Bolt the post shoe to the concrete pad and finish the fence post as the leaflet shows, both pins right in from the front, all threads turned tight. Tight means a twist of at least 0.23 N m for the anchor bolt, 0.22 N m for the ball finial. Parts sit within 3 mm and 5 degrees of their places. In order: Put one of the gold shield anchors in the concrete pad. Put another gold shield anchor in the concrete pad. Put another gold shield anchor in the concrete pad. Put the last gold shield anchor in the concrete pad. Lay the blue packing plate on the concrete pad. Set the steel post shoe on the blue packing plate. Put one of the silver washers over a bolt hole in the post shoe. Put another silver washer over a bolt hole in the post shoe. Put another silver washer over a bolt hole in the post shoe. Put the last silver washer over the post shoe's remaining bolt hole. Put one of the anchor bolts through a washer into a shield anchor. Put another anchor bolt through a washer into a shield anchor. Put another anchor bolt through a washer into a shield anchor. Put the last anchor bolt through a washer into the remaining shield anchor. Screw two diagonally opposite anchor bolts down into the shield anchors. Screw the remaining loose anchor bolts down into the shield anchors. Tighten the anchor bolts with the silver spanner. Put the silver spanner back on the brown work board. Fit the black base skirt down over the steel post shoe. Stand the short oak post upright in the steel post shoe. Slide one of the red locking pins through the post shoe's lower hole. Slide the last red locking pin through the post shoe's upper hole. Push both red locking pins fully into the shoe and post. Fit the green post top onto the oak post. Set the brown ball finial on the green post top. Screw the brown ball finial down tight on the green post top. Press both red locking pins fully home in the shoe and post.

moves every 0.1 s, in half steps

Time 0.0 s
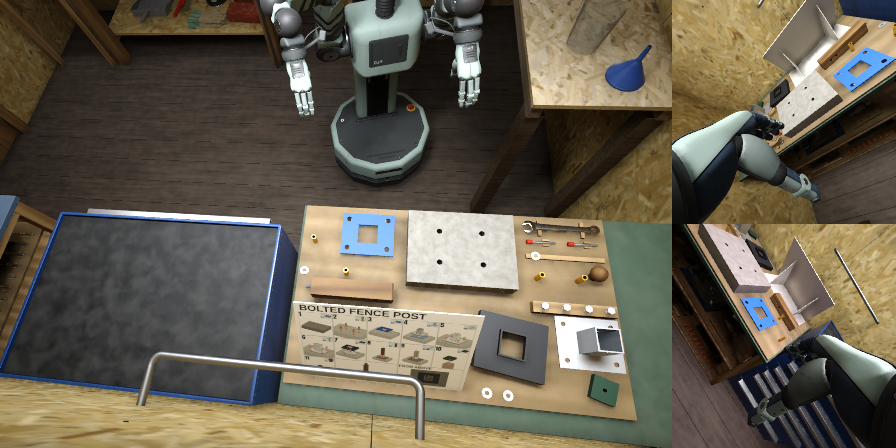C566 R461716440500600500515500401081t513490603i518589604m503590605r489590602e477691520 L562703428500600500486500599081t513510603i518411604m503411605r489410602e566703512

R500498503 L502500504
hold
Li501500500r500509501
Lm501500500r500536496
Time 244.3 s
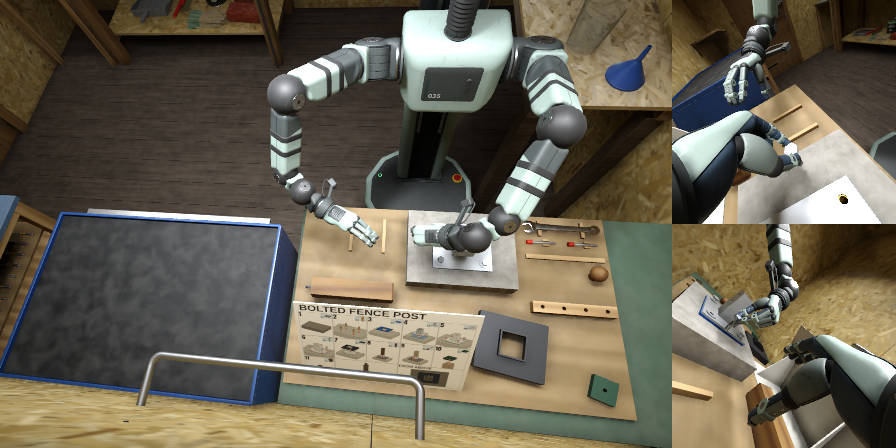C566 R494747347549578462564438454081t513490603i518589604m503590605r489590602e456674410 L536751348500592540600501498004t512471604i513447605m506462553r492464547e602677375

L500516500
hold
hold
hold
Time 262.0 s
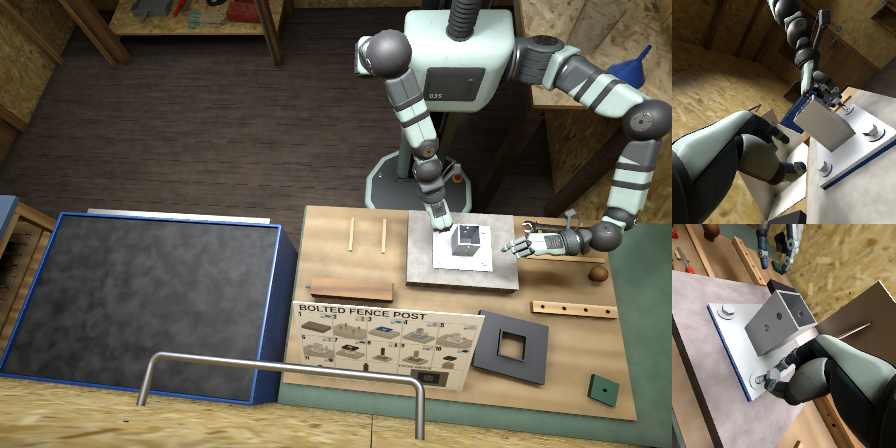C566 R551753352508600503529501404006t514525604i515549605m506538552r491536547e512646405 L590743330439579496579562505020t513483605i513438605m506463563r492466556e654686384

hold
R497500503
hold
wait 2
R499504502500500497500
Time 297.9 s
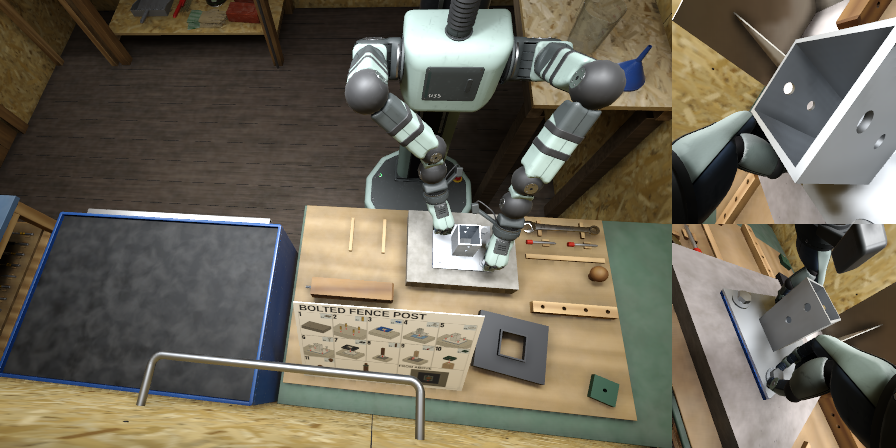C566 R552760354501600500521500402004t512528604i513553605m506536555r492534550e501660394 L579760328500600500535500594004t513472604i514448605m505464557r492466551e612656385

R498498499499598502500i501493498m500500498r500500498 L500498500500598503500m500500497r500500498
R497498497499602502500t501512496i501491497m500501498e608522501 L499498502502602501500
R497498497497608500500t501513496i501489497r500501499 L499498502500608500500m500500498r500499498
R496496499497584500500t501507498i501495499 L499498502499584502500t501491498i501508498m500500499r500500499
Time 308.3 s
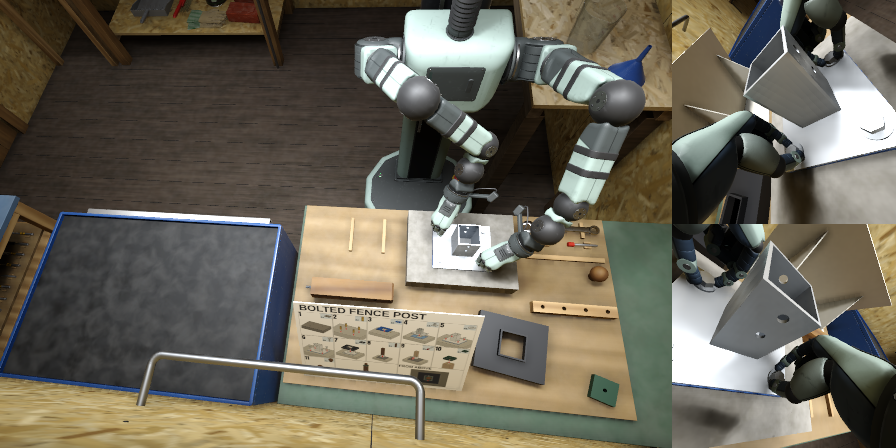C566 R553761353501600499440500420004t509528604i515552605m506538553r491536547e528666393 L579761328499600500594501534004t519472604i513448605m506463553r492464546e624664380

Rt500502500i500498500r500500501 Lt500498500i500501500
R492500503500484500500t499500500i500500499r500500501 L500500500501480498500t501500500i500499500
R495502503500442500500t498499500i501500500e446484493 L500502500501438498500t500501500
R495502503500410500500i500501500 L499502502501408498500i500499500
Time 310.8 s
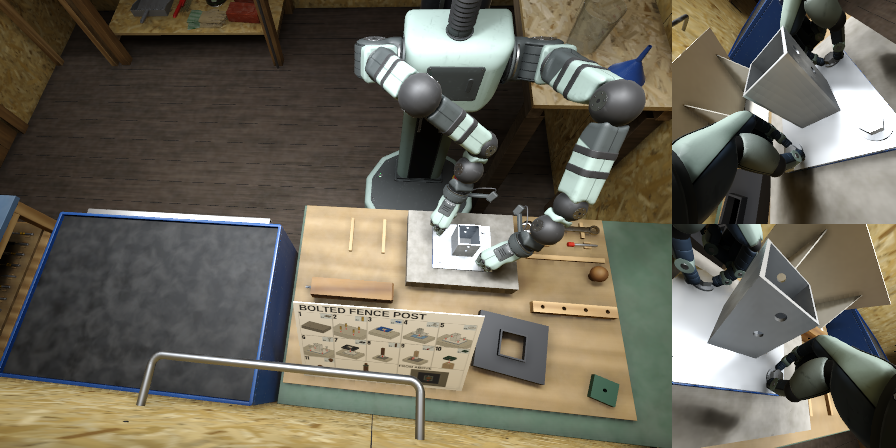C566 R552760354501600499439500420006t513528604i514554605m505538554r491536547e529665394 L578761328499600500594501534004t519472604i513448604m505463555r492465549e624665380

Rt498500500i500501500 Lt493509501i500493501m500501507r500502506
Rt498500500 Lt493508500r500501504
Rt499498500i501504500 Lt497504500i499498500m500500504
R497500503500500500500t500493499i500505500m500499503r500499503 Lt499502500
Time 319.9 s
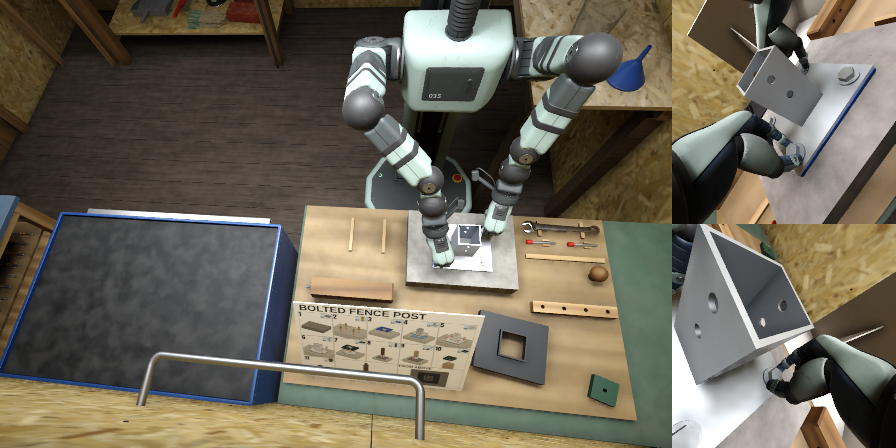C566 R548760330501600499522499402005t512526604i513551605m506537554r492534549e500668390 L581760351500600499533501594004t514473605i513448605m505463555r492466548e608647393

R502498501500492500500t501500500i500501500 L500500503502492501500t500501500i499500500e498502496
R500498503500450500500t501500500 L500500503503450500500i500500499e473506495
R499500502500422500500i500502500 L497500503501424498500t500501500i500500499e458518487
R499500502501406498500t501500500 L497500500501406498500t499501500e443530483
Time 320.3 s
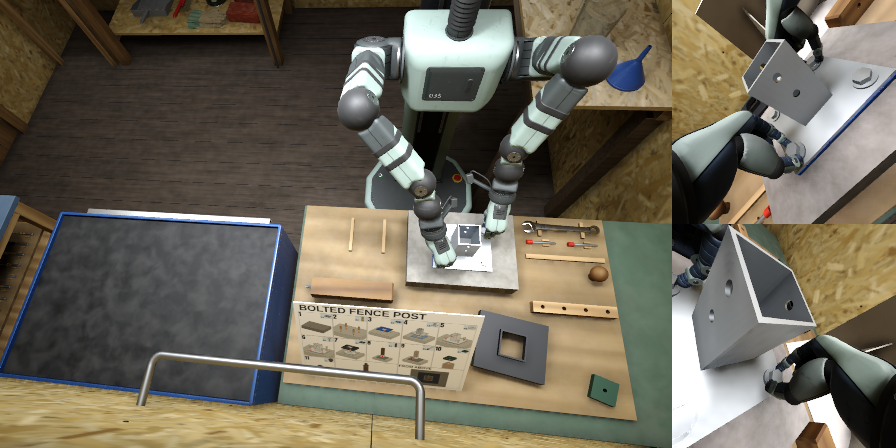C566 R549760330500600499550499413008t512524604i513553605m506537555r492534550e495668390 L581760351500600500505500600008t514475605i513446605m505463556r492467549e604648392

R500498503501396498500i500499500m500500507r500500505 L499498502500396500500t499497499m500500507r500500506
R500498500500390500500t500501500 L499498502498390499500t500489497i501508498m500500505r500500505e420532494
R500498500500396500500t500508498i501493498m500500505 L499498502498394499500t501483495i502513496m500500501r500499501
R500500503501432498500t501514496i502488496m500500499r500501499 L502500501500430500500t502482494i502515495m500500497r500500498
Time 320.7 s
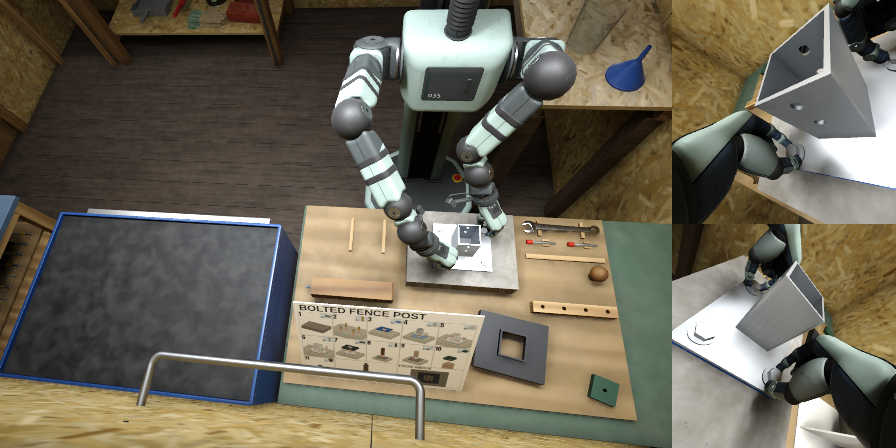C566 R548759330500600499597500475007t513525604i513552605m506537562r492534555e494675388 L581760351499600500432500573005t511473604i513448604m506463560r492466554e590655390

R500500503501482498500t502517494i503484494m500500497r500500497 L503500503500480500500
R502498504500538500500t501515495 L503498503500536500500t505483494m500500497r500500498
R502498504499584502500m500500497r500500498 L503498503500582500500r500500498
R502498504499602502500r500500498 L503498503500602500500m500500497r500500498
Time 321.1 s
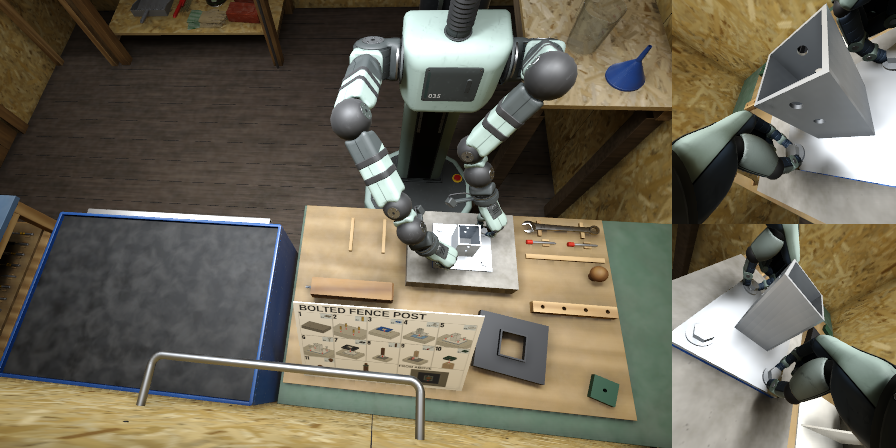C566 R548760330500600499589499455004t512527604i514551605m506537558r492534552e492673389 L581760351499600500449499586004t512473604i513449605m506463556r492466551e593653391

R503500503500604500500m500500497r500500498 L502500501500604500500e585478497
R502498501500600500500t504515495r500500498 L502500501499598502500m500500498r500499498e578480504
R502498501499594502500 L502500501499592502500e564482508
R502498501497576500500t503509497i500491497m500500499 L502498501499574502500t500490497i501509497r500500499e547492504
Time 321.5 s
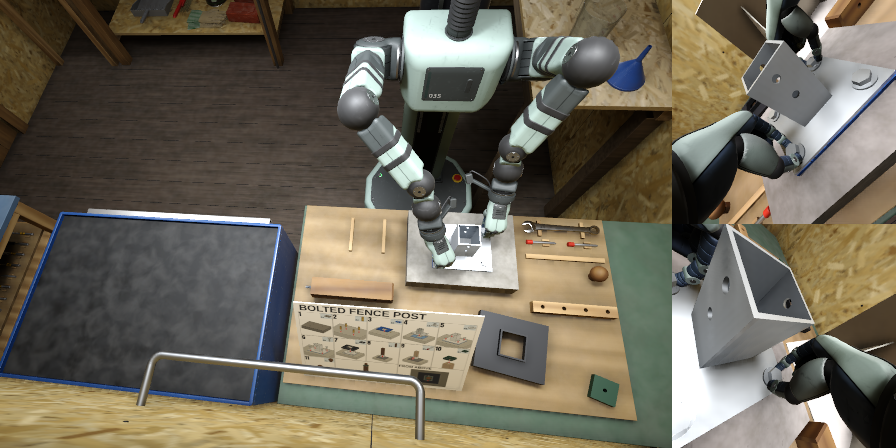C566 R548760330500600500535500406004t511527604i515551605m506537556r492534549e498668390 L581760351500600500521500598004t514472604i513448605m506463554r492466548e608647392

R502498501497540500500t500502500i500498500m500500501r500500501 L500498500499540502500t499499500i500502500m500500501r500501501
R502498501500496500500t499500500i500501500 L499500502500498500500t499501500i500500499e500504497
R499498502500454500500t501500500 L499500502501454498500i500499500e473508495
R499500502500426500500t501500500i500501500 L497500503501424498500t499501500e455518488
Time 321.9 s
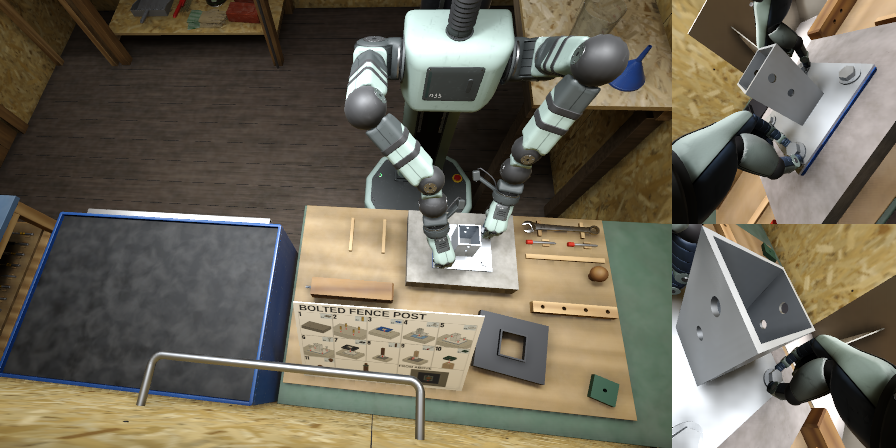C566 R549759330500600499534499406007t510525604i514552605m506537556r492534550e498667390 L582760351499600500522500597007t514474604i513447605m506463555r492467549e609647392

R499500502501410498500i501502500 L496498502500408500500t500501500i500499500e445528481
R499500502501400498500t502501500i499501500m500500505r500500504 L499498502500400500500t499500500m500500504r500500504
R500498500500396500500t502508498i499494498 L502500501501394498500t500492498i501506498m499500507r500500505e417530495
R502498501500392500500t502515496i500487496m500500501r500500501 L502500501501392498500t501485496i502512497m500500503r500499502
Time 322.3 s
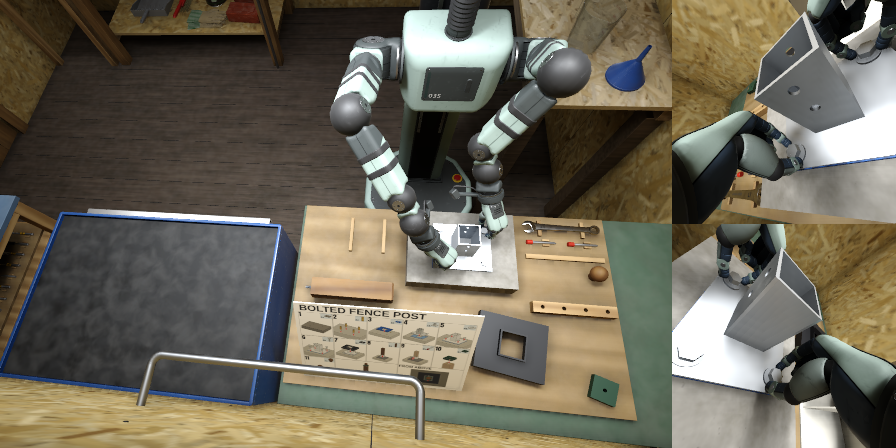C566 R548760330500600499588500453008t512525604i513553605m506536560r492534553e493672389 L581760351499600501451499587008t511476605i513447604m506464559r492467553e594653390

R502498501501424498500t502518494i502484494m500500497r500500498 L499498502498424499500t503481494i502515495m500499498r500499498
R502498501 L500498500498470499500m500500497
R503498503500528500500t500515495m500500497r500500498 L502498501500526500500m500500497r500500498
R502498504499576502500m500500497r500500498e475474513 L502498501500574500500m500500497r500500498
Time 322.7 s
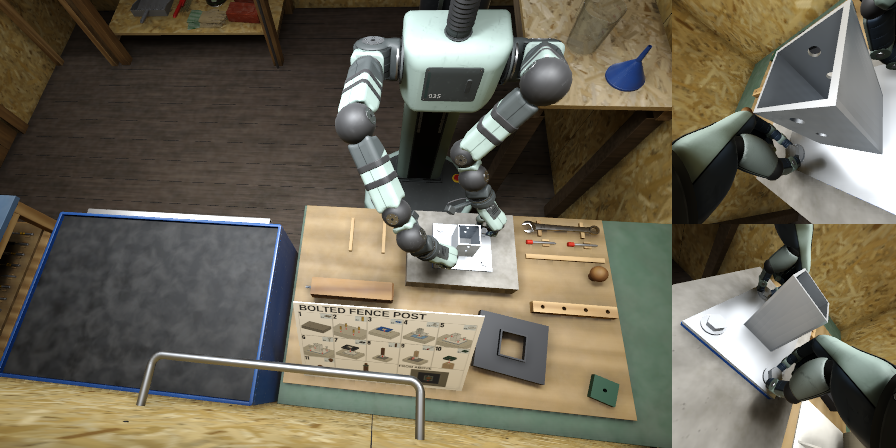C566 R548760329501600500597499476004t513527604i513551604m506537557r492534551e494675388 L581760351499600500432499573005t510474604i513449604m505463557r492466551e590655390

R502498504499600502500r500500498 L502500501500600500500t505483494r500500498
R502498501500606500500m500500498r500500498 L502500501500606500500t505485495i502511496m500500498r500499498
R502498501500602500500 L502500501499600502500t504483494i502513495m500499498r500499498e590478503
R502498501499592502500 L502500501499592502500t503485495i502512496e570480510
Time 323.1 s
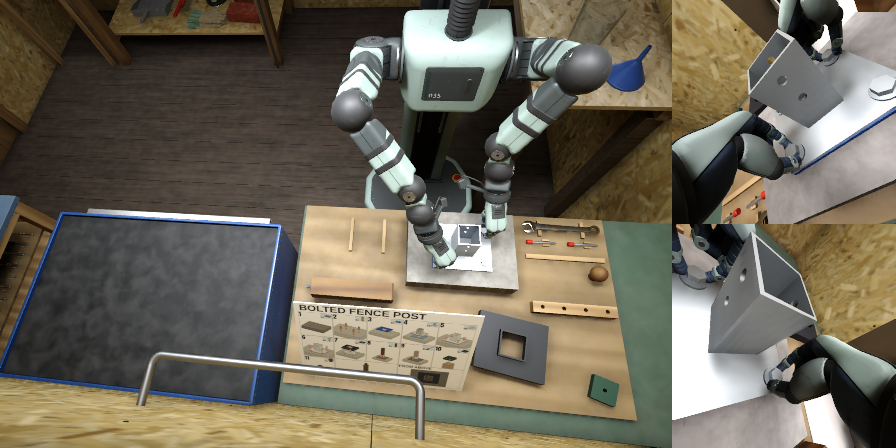C566 R548760330501600500553500415004t511527604i513551604m506537554r492534549e494669390 L581760351500600500501500600005t512473604i513449604m506463554r492465548e606649390

R500498500497578500500t502511497i502490497m500501499r500501499 L500498503499578502500t501489497i501509497e552488508
R500498500497548500500t501503499i501497499m500501500r500501500 L499498502499546502500t500497499i500503499m500501501r500500501
R500498500499508502500t501500500i500501500m500500501r500500501 L499498502500508500500t499501500i500501500
R499498502500462500500t501500500m500499501r500499501 L499500502501462498500i500500499e476506495
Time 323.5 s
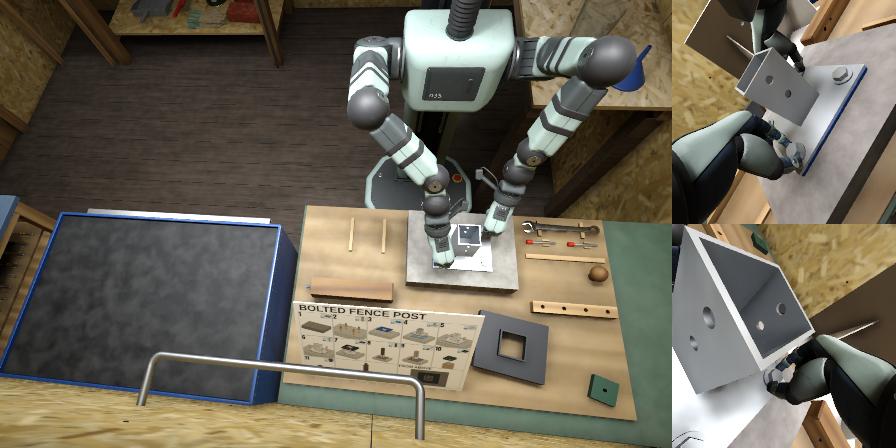C566 R549760330500600499521499402007t510525604i514552604m506537554r492535549e501668390 L581760351499600499535501594007t512474604i513447605m506463554r492465548e613647392

R499500502501428498500t501500500i499501500 L497500503501428498500t499501500i500499500e458516487
R497500503500412500500i500502500 L497500503501412498500t500501500e449528480
R499500502500402500500t500500499i500502500 L500498500500402500500i500499500e427530484
R502498501501396498500t502501500i500499501m499500508r500500506 L502498501500396500500t501496500i500497500m500500508r500501507
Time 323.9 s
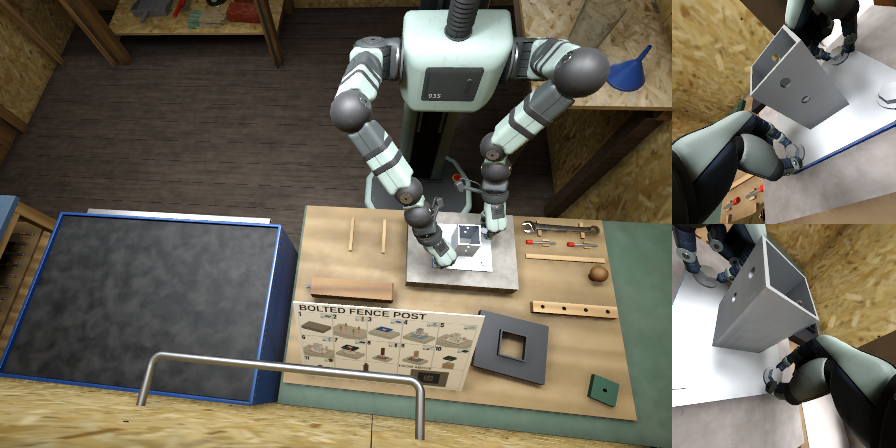C566 R549760330500600499574500433009t511524604i513554604m506536555r492534549e492670390 L581760351499600501474499596009t511476604i513446605m506463554r492465549e601652389

R502498501501392498500t502501500 L500498503498390499500t501496499i500501500
R500498503500416500500t501500500i500497500 L499498502498414499500t502489497i501508498m500500505r500501503
R500500503500460500500t500502500i500499500 L500500500500460500500t503484495i502515496m500500498r500500498
R503500503500516500500t501508498i501493498m500500499r500500499 L504500501501514498500t503484495i502513496
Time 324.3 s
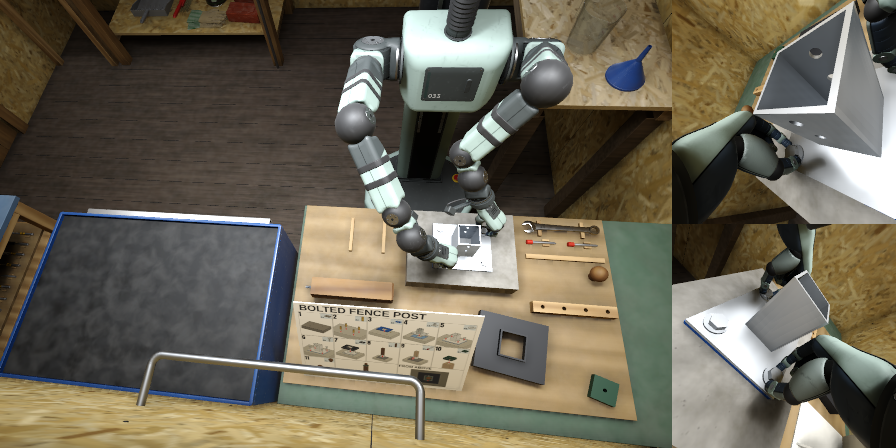C566 R548760330500600499599499485008t513524604i513553606m505536563r492534555e495676387 L581760351499600500425499566005t511473604i513448604m506464560r492466553e590657389

R503500503500568500500t501514496i502487495m500500497r500500497 L503498503498566499500t503484495r500500498e536482502
R502498504500596500500t502516495i503484494 L503498503498596499500m500500497r500500498
R500498503500606500500m500500497r500500498e498474511 L503500503500606500500r500500498
R500498503499602502500t503515495m500500497r500500498 L503500503500604500500i502512496m500500497r500500498e592476503
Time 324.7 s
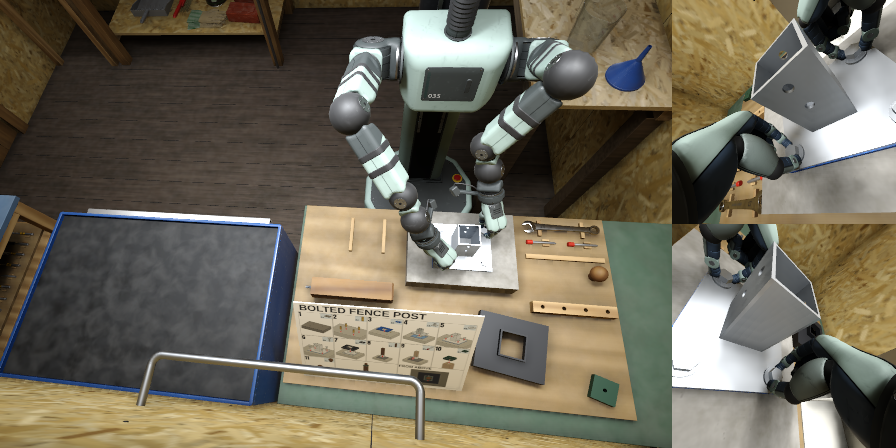C566 R548760330501600500570499429004t511527604i515551605m505536559r492534552e492670390 L581760351500600500478500598004t512473604i513449604m506464556r492466551e602652389

R502496501499594502500t504515495r500500498 L503500503499594502500e573476513
R502496501499586502500m500500497r500500498 L503498503499584502500m500500498r500499498e560484513
R502496501497554500500 L502496501499556502500e540494506
R502496501497520500500m500500497r500501498 L502498501499522502500
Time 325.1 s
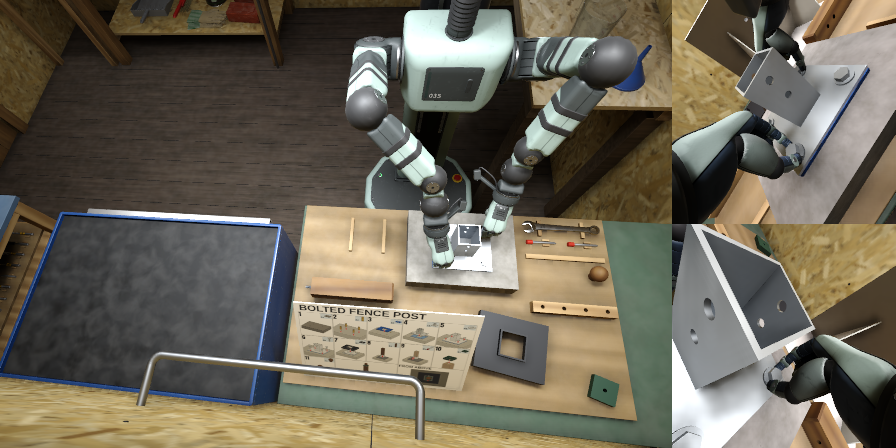C566 R548760330500600499520499402004t511527604i515551605m505537556r492534550e501668390 L581760351499600500536501593004t513472604i513448605m506464554r492465548e614648391

R502496501 L500498500t500485495i502513495m500499499r500499499
Rt505516495i500486495m500501498r500501498
Rt504513496i500488496 Lt500488496i502511496
Rt501505499i500495499m500500501r500500501 Lt500495499i500504499
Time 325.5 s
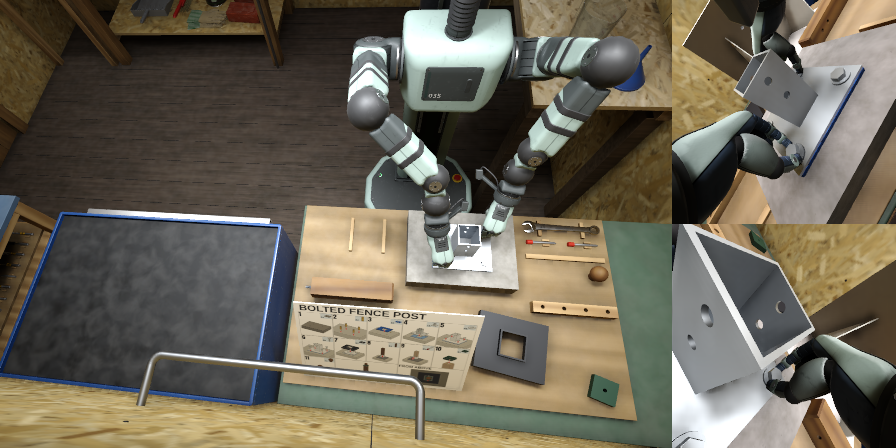C566 R548760330500600499518499402005t512527604i514551605m505537553r492535548e502668390 L581760351499600500538501593005t513473604i514448604m506463553r492464548e615648391

Rt499500500i501500500 Lt501500500i500499500m500501501r500501501
R503498503t499500500i501500500 Lt500501500
Rt500500499i501501500 Li500499500
Rt500500499i501501500 L500500503t500500499i500499500
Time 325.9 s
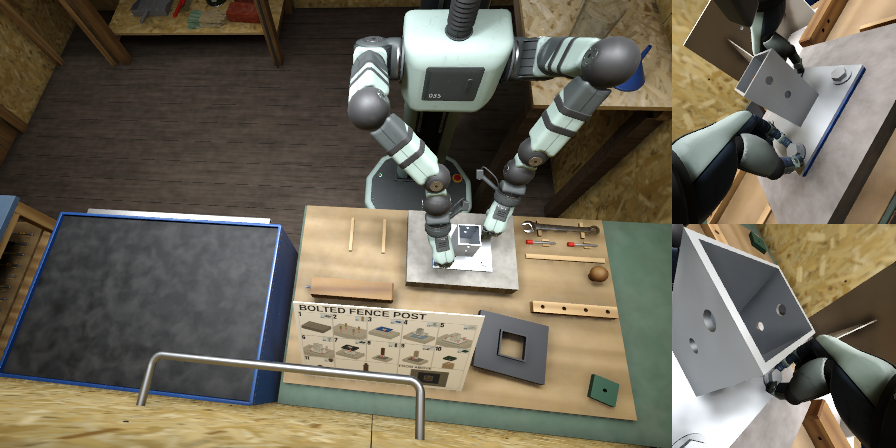C566 R549760330500600499518499402008t511524604i514552605m505537555r492535549e502668390 L581760351499600499538501593007t514475605i513446605m506464554r492465548e616648391

Rt501499500i501502500 Lt500501499i500499500
Rt501499500 Li500499500
hold
R497498503 Lt500502500m500500502r500500501
R497498503500494500500 L499498502500494500500t499502501m500500505r500501504
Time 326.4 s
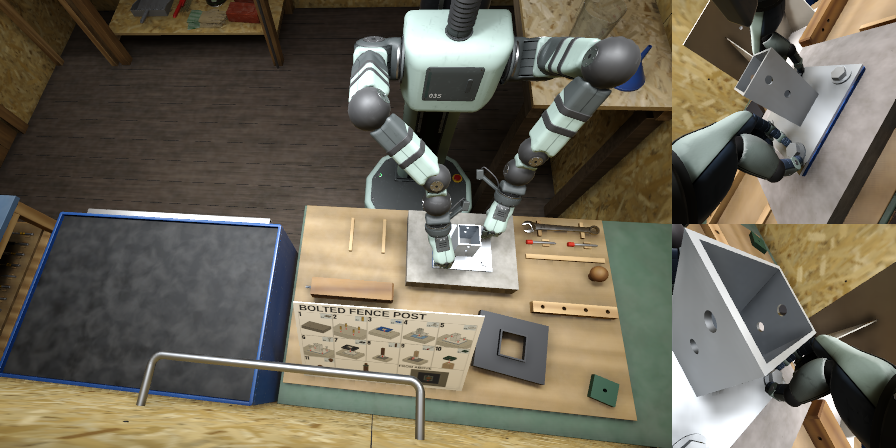C566 R549760330500600499518499402010t511523604i515554605m505537555r492535549e502668390 L581760351499600499538501593009t514476604i513445605m506464554r492465549e616648391

R499498502501466498500i499501500m500499502r500499502 L499500502501466498500i499499501m500500505r500501505e476506495
R500500503501434498500i498502500m500500505r500499504 L497500503501434498500m499500505r500501505e458516487
R497500503500414500500t501499500m500500505r500499504 L496498502500414500500m499500502r500500503e442524482
R497498503500404500500m500500504r500500503 L497496500498404499500m500500502e418526488
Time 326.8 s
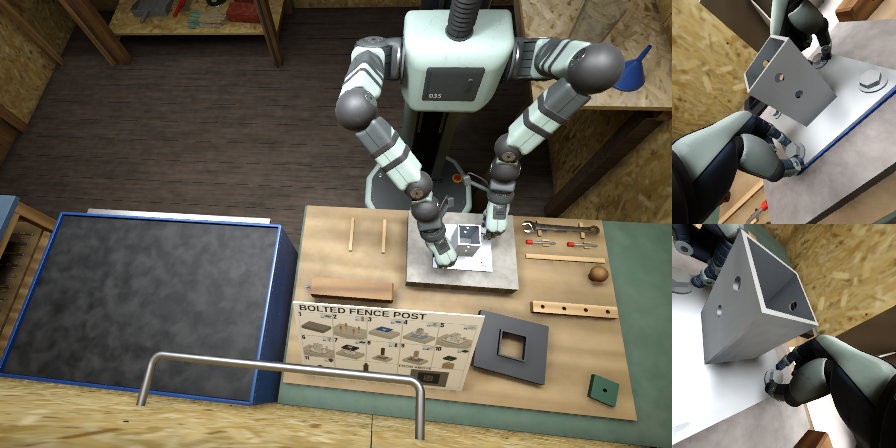C566 R549760330500600499550499413010t511523604i514555605m505536558r492534552e494669390 L582760351499600501505499600011t513478605i513444606m505464560r492467554e607651389

R499498502501396498500t501502500i499498500m500500504r500500503 L499498502500396497500t500497500i501504500m500499502r500500501
R502498501501392498500t500504500i499496500 L500498503501392498500t500494500i501507500
R502498501500410500500i499495500 L502498504500408500500
R502498501500452500500t500504500i500495500 L503498503498450499500t500498499i500503499
